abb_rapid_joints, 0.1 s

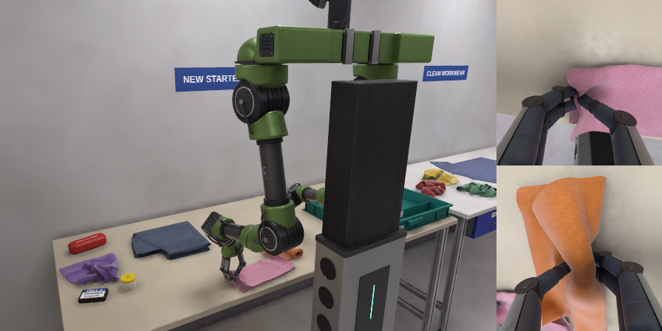R joints 4 8 67 57 -86 75, 487 -120 24, 0 29 -96, 1 -96 -29, 14, tips 0 -15 144, 12 16 145, -12 15 145. L joints 9 -20 100 39 -89 86, 303 189 26, -11 1 -99, 11 -99 -2, 0, tips 0 6 142, 12 -9 145, -12 -8 145. Torso joints 788. Base. Camera -757 761 815, 82 -49 -28, -51 -86 0
T_ROB_R: MoveAbsJ [4.3,7.6,67.4,56.5,-85.7,74.9], vmax, fine, tool0;
T_ROB_R: g_MoveTo 14.0;
T_ROB_R: Set_thumb [0.0,-15.2,143.5];
T_ROB_R: Set_index [11.5,16.4,144.9];
T_ROB_R: Set_middle [-11.5,15.3,144.8];
T_ROB_L: MoveAbsJ [9.0,-19.6,99.9,38.7,-88.6,85.6], vmax, fine, tool0;
T_ROB_L: g_MoveTo 0.0;
T_ROB_L: Set_thumb [0.0,6.0,142.1];
T_ROB_L: Set_index [11.5,-9.2,144.6];
T_ROB_L: Set_middle [-11.5,-8.0,144.7];
Set_torso [788.1];
Set_base [0.0,0.0,0.0];

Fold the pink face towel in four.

T_ROB_R: MoveAbsJ [4.3,7.7,67.3,56.6,-85.7,74.9], vmax, fine, tool0;
T_ROB_R: g_MoveTo 0.0;
T_ROB_R: Set_thumb [0.0,-6.8,140.4];
T_ROB_R: Set_index [11.5,9.8,143.0];
T_ROB_R: Set_middle [-11.5,9.9,143.3];
T_ROB_L: MoveAbsJ [10.5,-20.1,100.0,40.0,-89.1,84.4], vmax, fine, tool0;
T_ROB_L: Set_thumb [0.0,-7.3,135.3];
T_ROB_L: Set_index [11.5,2.5,139.6];
T_ROB_L: Set_middle [-11.5,3.6,139.6];
Set_base [-0.1,0.2,0.0];
